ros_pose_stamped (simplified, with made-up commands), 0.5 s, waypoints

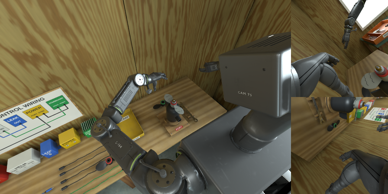R 541 -443 318, 73 -47 -49, 37 88 -29, 81, tips 13 -11 103, 20 89 104, 5 90 105, -9 33 56, -18 32 50. L 555 -68 354, 7 -37 -93, -16 91 -37, 81, tips 13 10 103, 18 -89 104, 3 -90 105, -11 -90 102, -24 -88 86. Base. Camera 32 244 976, 60 -23 -77, -47 -88 -10
right_pose: {position: {x: 0.5412, y: -0.4430, z: 0.3177}, orientation: {x: 0.101, y: 0.858, z: -0.223, w: 0.451}}
right_gripper: {position: 0.0806}
right_thumb: {thumb_x: 0.0127, thumb_y: -0.0106, thumb_z: 0.1032}
right_index: {index_x: 0.0197, index_y: 0.0890, index_z: 0.1043}
right_middle: {middle_x: 0.0055, middle_y: 0.0896, middle_z: 0.1053}
right_ring: {ring_x: -0.0086, ring_y: 0.0334, ring_z: 0.0557}
right_little: {little_x: -0.0184, little_y: 0.0324, little_z: 0.0503}
left_pose: {position: {x: 0.5553, y: -0.0679, z: 0.3540}, orientation: {x: -0.086, y: 0.978, z: -0.190, w: 0.019}}
left_gripper: {position: 0.0806}
left_thumb: {thumb_x: 0.0127, thumb_y: 0.0103, thumb_z: 0.1033}
left_index: {index_x: 0.0177, index_y: -0.0891, index_z: 0.1042}
left_middle: {middle_x: 0.0033, middle_y: -0.0896, middle_z: 0.1052}
left_ring: {ring_x: -0.0105, ring_y: -0.0901, ring_z: 0.1021}
left_little: {little_x: -0.0236, little_y: -0.0879, little_z: 0.0857}
base: {forward: 0.0000, left: 0.0000, turn_left: 0.000}

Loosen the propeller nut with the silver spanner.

right_pose: {position: {x: 0.4969, y: -0.3816, z: 0.2074}, orientation: {x: 0.158, y: 0.973, z: -0.049, w: 0.162}}
right_thumb: {thumb_x: 0.0125, thumb_y: -0.0103, thumb_z: 0.1033}
right_index: {index_x: 0.0192, index_y: 0.0890, index_z: 0.1043}
right_ring: {ring_x: -0.0086, ring_y: 0.0334, ring_z: 0.0556}
right_little: {little_x: -0.0180, little_y: 0.0325, little_z: 0.0508}
left_pose: {position: {x: 0.5555, y: -0.0678, z: 0.3538}, orientation: {x: -0.086, y: 0.978, z: -0.190, w: 0.019}}
left_thumb: {thumb_x: 0.0126, thumb_y: 0.0103, thumb_z: 0.1033}
left_index: {index_x: 0.0178, index_y: -0.0890, index_z: 0.1043}
left_middle: {middle_x: 0.0033, middle_y: -0.0895, middle_z: 0.1053}
left_ring: {ring_x: -0.0106, ring_y: -0.0901, ring_z: 0.1021}
base: {forward: -0.0003, left: -0.0001, turn_left: 0.000}
